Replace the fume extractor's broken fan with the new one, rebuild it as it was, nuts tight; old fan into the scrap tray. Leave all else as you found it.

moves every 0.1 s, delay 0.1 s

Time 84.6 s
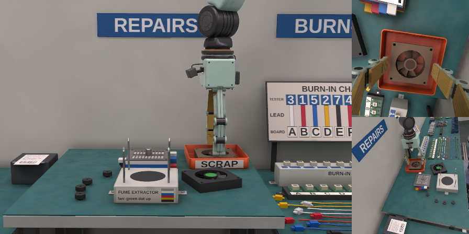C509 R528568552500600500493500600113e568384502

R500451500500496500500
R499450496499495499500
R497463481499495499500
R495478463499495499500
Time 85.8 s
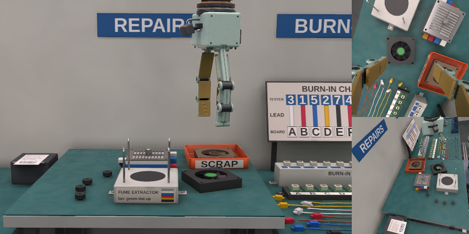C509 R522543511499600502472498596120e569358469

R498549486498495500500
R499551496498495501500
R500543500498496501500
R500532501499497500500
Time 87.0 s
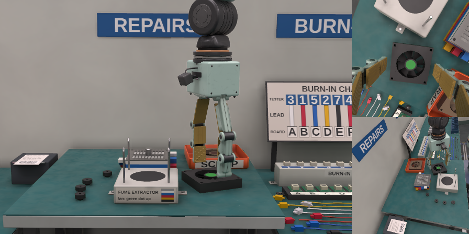C509 R521570503500600500463500593120e553375477

R500520501
R501512500500500500500
R500505500
hold
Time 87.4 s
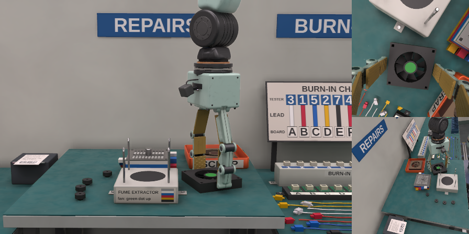C509 R522577503500600500462500592120e550380480

hold
hold
R500500500500500500483
hold
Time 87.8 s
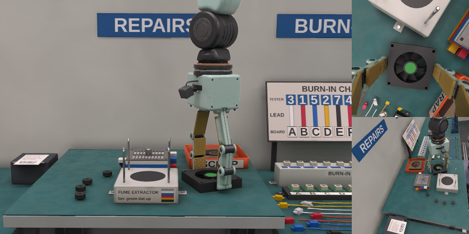C509 R522577503500600500462500592120e549380480

hold
hold
hold
hold
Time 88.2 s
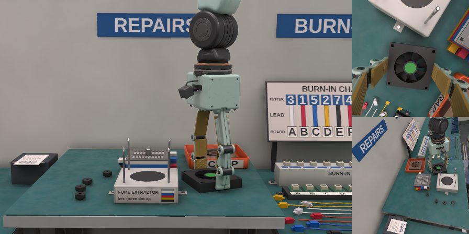C509 R522577503500600500462500592107e549380480

R500499500
R500494500
R500486500
R500474500500503500500
R500464500500505500500
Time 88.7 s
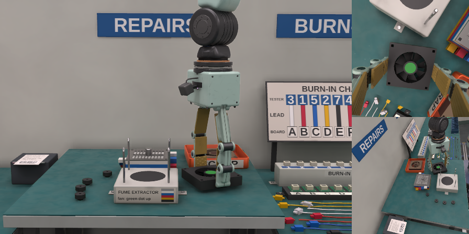C509 R522575503500600500462500592107e551378479

R500457499500507500500
R499455500500507499500
R496454498499508499500
R490457495499508499500
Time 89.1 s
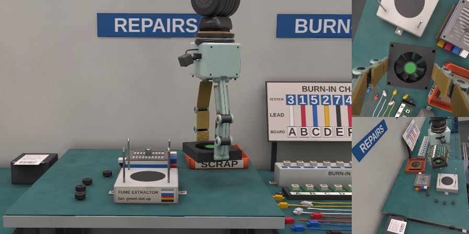C509 R521557503499600501471499596107e560365471

R477470489499508500500
R464485484500507500500
R457496480500507499500
R456499478500508500500
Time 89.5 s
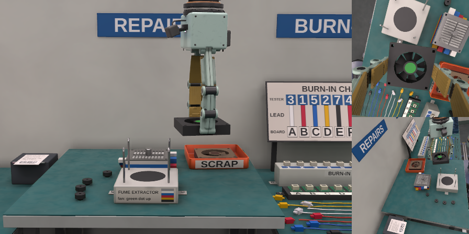C509 R513544499500600500483500598107e562358462

R456500479500508501500
R457501479499507502500
R462502481499506502500
R469504485499506502500
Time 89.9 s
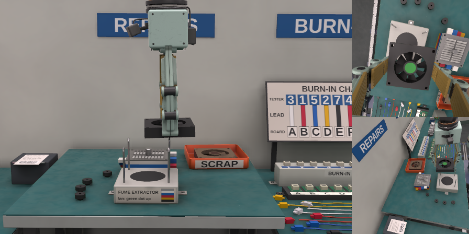C509 R494543490502600501494500600107e552363455

R480506491
R491508496
R499507499
hold
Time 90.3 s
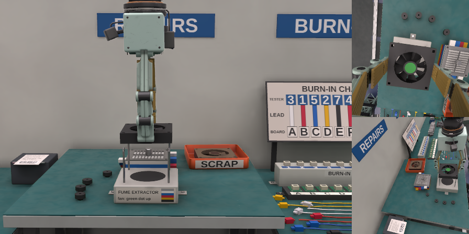C509 R485546485501600500500500600107e546366452

hold
hold
R499501500
R499503500500501500500
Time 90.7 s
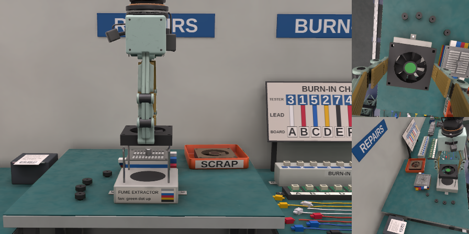C509 R485546485500600500500500600107e546366453

R500504500
R500504500
R500505500
R500506500
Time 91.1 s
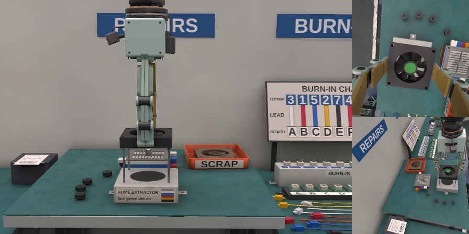C509 R485548485500600500500500600107e545367453

R500504500
hold
hold
R500510500
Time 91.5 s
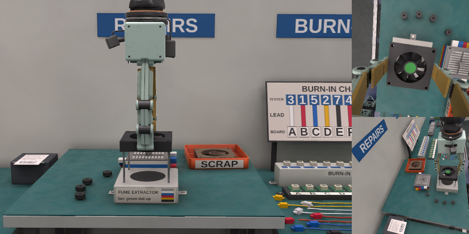C509 R485550485500600500500500600107e544368454

R500520500
R500526500
R500524500
R500523500
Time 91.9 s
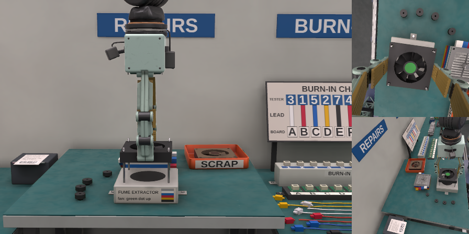C509 R485557485501600499500501600107e541373456

R500523500
R500516500
R500510500
hold
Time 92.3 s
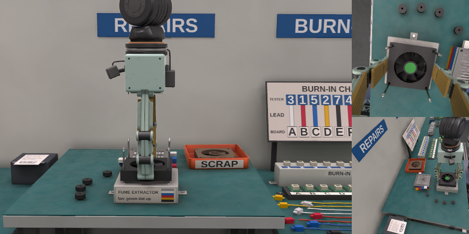C509 R485566485500600499500501600107e536379458

R500501500
hold
hold
R500501500500500500511
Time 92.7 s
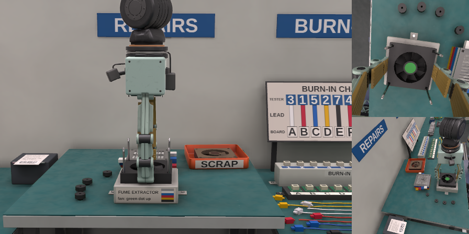C509 R485567485500600500500500600107e536379458

hold
hold
hold
hold
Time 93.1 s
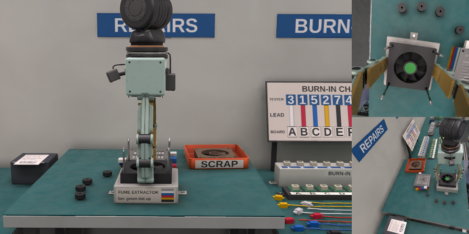C509 R485567485500600500500500600118e535380458

hold
R500489500
R500478500
R500468500
R500466500
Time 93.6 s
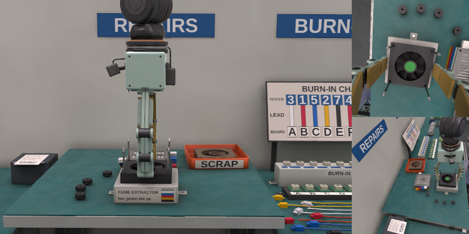C509 R485563485500600500500500600118e538376457

R500459502
R500456506500500499503
R499469523
R498488541
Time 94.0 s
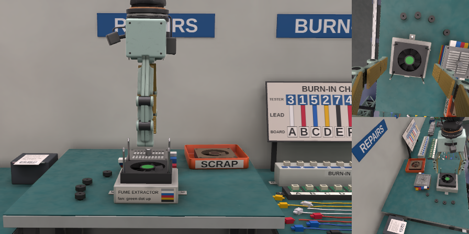C509 R485546486499600500500500600118e547366453

R497500552
R498501552
R498501552
R498504552
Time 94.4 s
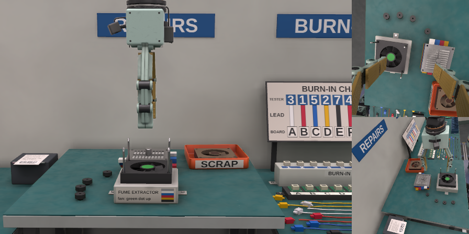C509 R484542505501600499500501600122e549369463

R498511548
R498521541
R498536526502500501500
R499546510
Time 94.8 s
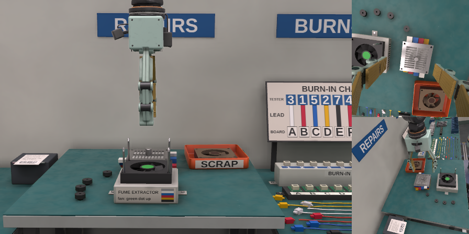C509 R483546525501600498500502600121e548378476

R500542502
R501531500
R501515500
hold
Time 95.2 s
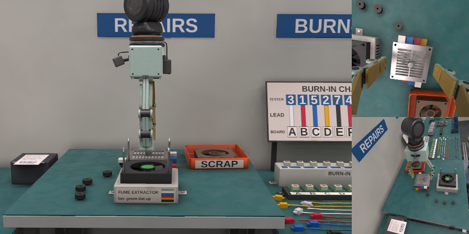C509 R482563528501600499500501600121e542389481

R500500500
hold
R500503500
R500513500
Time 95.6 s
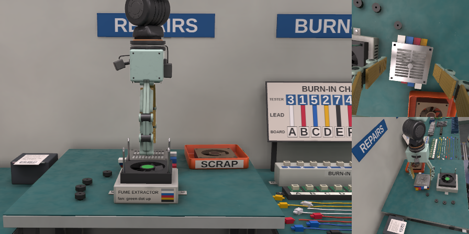C509 R482564528500600500500500600121e542389481

R500525500
R500529500
R500524500
R500517500
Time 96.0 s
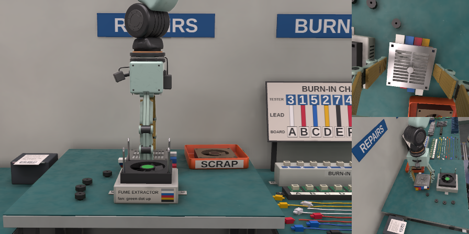C509 R482573528500600500500500600121e539395484

R500511500
R500505500
hold
hold
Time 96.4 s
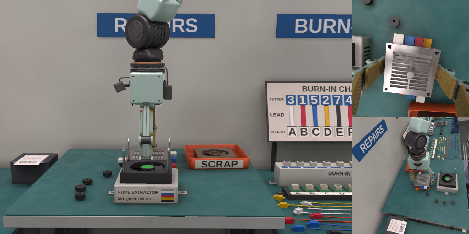C509 R482578528500600500500500600121e537398485

hold
R500500500500499500482
hold
R500500500500500500500
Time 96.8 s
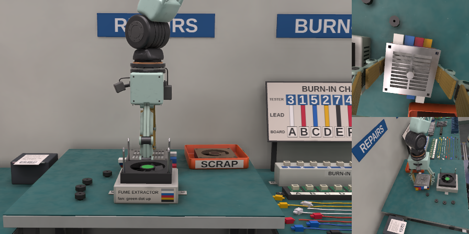C509 R482578528500600500499500600121e537398485

hold
hold
hold
hold
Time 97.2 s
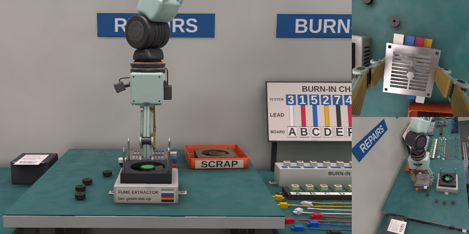C509 R482578528500600500500500600107e537398485

R500500500500500500496
R500497500
R500491500
R500479500
R500466500
R499455500
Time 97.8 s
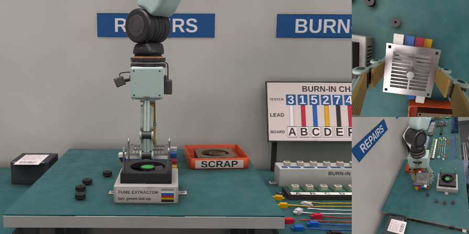C509 R483572528500600500500500600107e539395484

R500451500
R500451497
R500453491
R501462479
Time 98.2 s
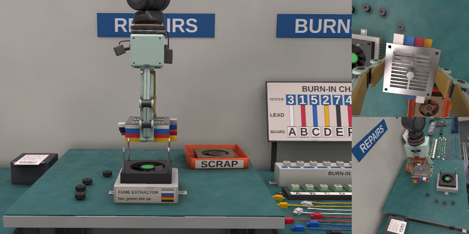C509 R483552527499600500500500600107e546383478

R502478465
R502492455
R502497451
R502498450
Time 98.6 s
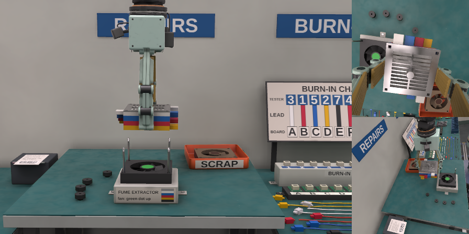C509 R483544511499600501500499600107e549372468

R502498451
R503499455
R503500460
R502503471
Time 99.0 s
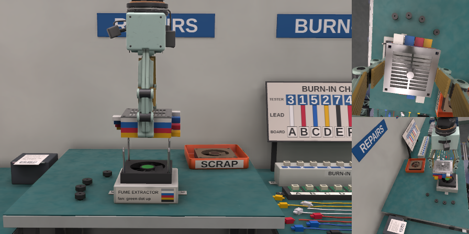C509 R485544491500600502500498600107e548367456

R500507485
R500508495
hold
hold
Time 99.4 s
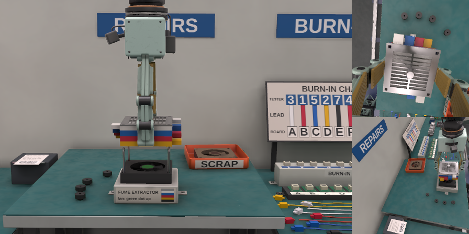C509 R485548485500600500500500600107e546367453

hold
hold
R500500500
R499501500
R499503500
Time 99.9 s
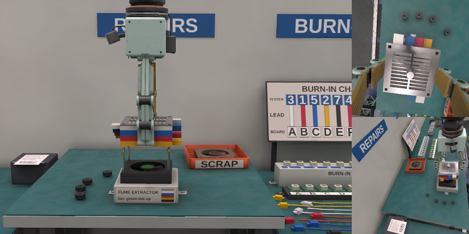C509 R485548485500600500500500600107e545367453

R500503500
R500504500
R500504500
R500503500
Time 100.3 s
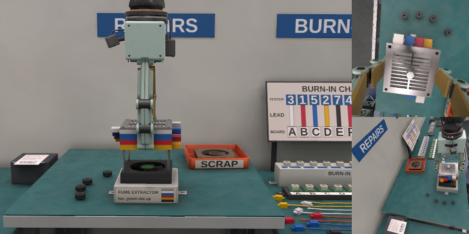C509 R485550485500600500500500600107e544368454

hold
hold
hold
R500508499
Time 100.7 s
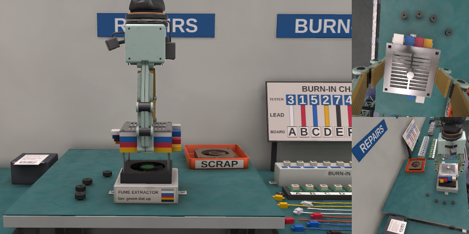C509 R485551485500600500500500600107e544369454

R500518499
R500524500
R500520500
R500514500
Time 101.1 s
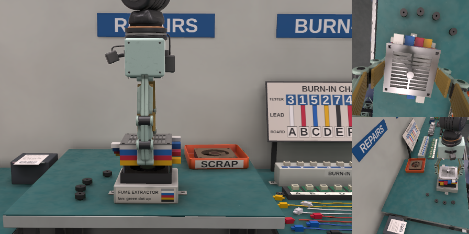C509 R485559485500600500500500600107e540373456

R500508500
R501502500
hold
R500500500
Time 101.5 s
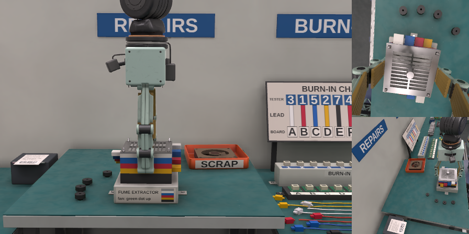C509 R485562485500600500500500600107e538376457

hold
R500499500
hold
hold
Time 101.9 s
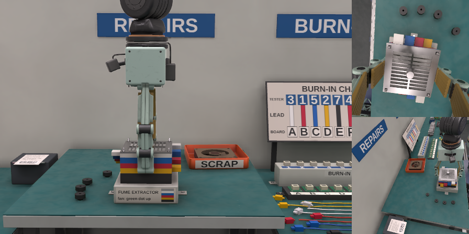C509 R485562485500600500500500600107e538376457

hold
hold
hold
R500500500500500500511
hold
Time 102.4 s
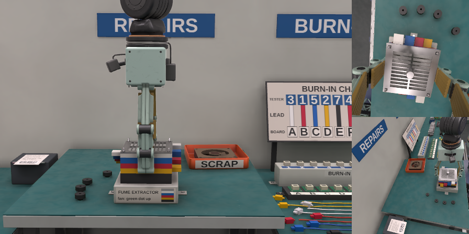C509 R485562485500600500500500600107e538376457

hold
hold
hold
hold
R500489500
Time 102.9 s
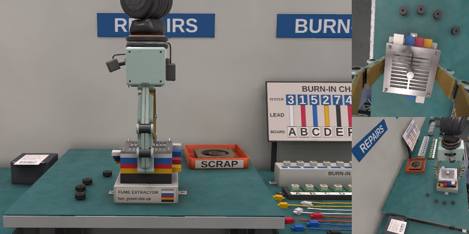C509 R485562485500600500500500600119e538376457

R500477500
R500464500
R499461500
R494466498
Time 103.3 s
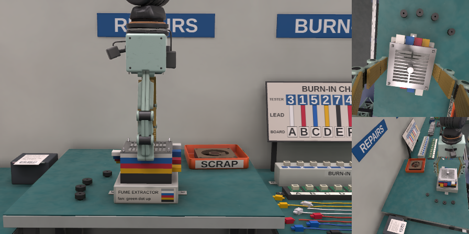C509 R485553485500600500500500600118e543370454

R487477496500500499460
R479489494500500499460
R474497493499500499460
R472501492499500500460
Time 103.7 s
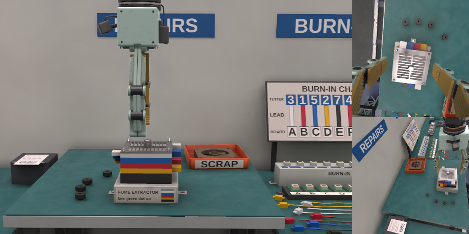C509 R480542483500600501500499600111e546365450

R471502492500500500460
R471500492500500501460
R471501492500500501464
R472501492
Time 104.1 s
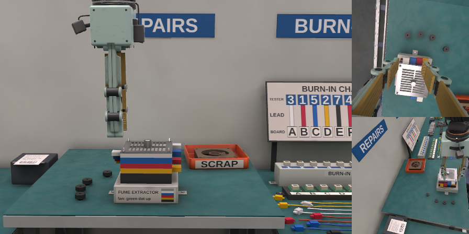C509 R467542480501600500500500600054e539370448

R472501491
R474506493
R475512493
R480522495
